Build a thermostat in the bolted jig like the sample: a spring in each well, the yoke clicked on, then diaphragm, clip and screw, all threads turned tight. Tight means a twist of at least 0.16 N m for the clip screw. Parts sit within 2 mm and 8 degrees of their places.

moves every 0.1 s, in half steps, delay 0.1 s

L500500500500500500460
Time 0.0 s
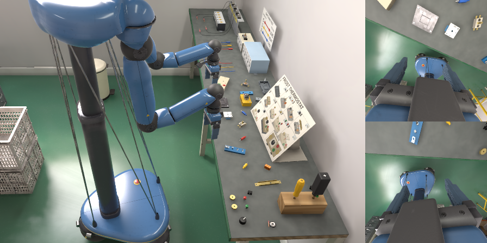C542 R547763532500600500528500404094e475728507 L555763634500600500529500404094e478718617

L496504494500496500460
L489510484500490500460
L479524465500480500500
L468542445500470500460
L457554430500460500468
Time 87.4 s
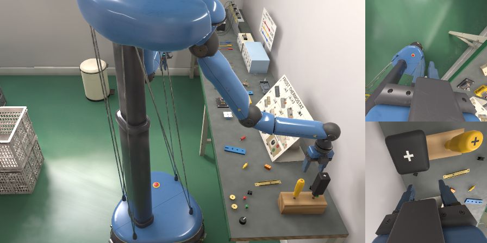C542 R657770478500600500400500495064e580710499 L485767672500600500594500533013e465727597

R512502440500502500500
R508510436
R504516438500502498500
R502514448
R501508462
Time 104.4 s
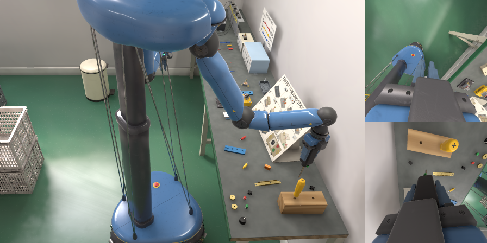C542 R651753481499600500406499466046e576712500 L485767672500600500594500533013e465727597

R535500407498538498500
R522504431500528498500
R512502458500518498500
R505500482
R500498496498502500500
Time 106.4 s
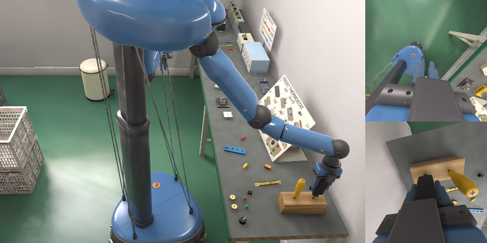C542 R659773459500600500400500497046e586702488 L485767672500600500594500533013e465727597

hold
hold
hold
hold
hold
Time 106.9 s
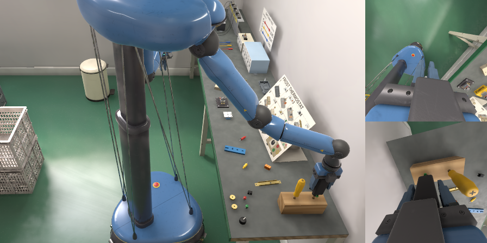C542 R660773459500600500400500497065e586702488 L485767672500600500594500533013e465727597

hold
hold
R498496506
R499488518
R497476538
R496462562
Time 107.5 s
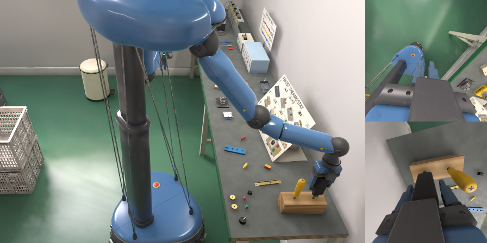C542 R659771462500600500400500497066e585703489 L485767672500600500594500533013e465727597

R497454576
R497450580
R496458568
R498472546
R499486524
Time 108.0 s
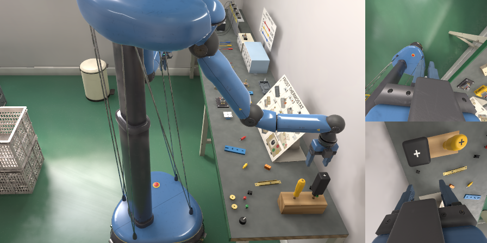C542 R659760481500600499400500497066e581709499 L485767673500600500594500533013e465727597

R500494508
hold
hold
hold
hold
hold
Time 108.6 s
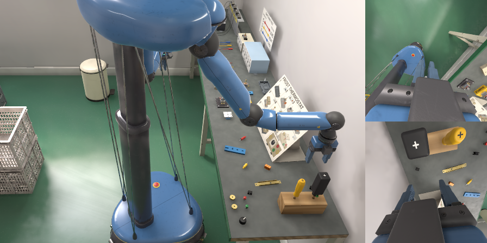C542 R659758483500600500400500497066e581709500 L485767672500600500594500533013e465727597

hold
hold
hold
hold
hold
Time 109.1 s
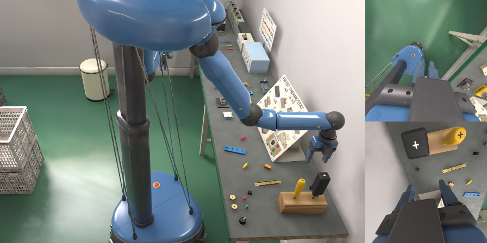C542 R659758483500600500400500497066e581709500 L485767672500600500594500533013e465727597

hold
hold
hold
hold
hold
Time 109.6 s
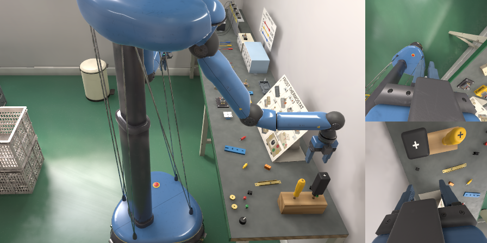C542 R659758483500600500400500497066e581709500 L485767672500600500594500533013e465727597

done
